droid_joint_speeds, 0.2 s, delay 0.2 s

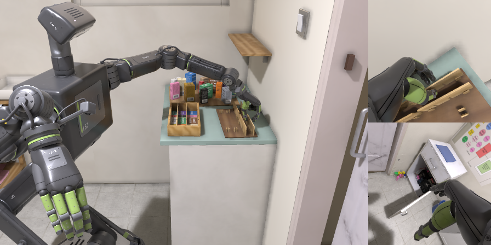R joints 144 95 -103 129 76 -111 61, 319 -442 264, 0 -1 -100, 79 -62 0, 96, tips 15 -12 123, 21 106 124, 4 106 125, -13 107 122, -28 104 102. L joints 99 62 -114 68 81 -44 33, 591 512 56, -1 0 -100, -95 -32 1, 16, tips 15 -31 125, 24 -63 125, 6 -63 126, -10 -40 66, -21 -39 60. Torso joints 325. Base. Camera 663 -855 708, -24 86 -45, 96 27 0

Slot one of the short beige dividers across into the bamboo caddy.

[0.00, 0.00, 0.00, 0.00, 0.00, 0.00, 0.00, 0.00, 0.000, 0.000, 0.000, 0.000, 0.000, 0.000, 0.000, 0.000, 0.000, 0.000, 0.000, 0.000, 0.000, 0.000, 0.000, -0.01, 0.01, 0.00, 0.00, 0.00, 0.01, 0.00, 0.83, 0.000, 0.000, 0.000, 0.000, 0.000, 0.000, 0.000, 0.000, 0.000, 0.000, 0.000, 0.000, 0.000, 0.000, 0.000, 0.000, 0.000, 0.000, 0.00]
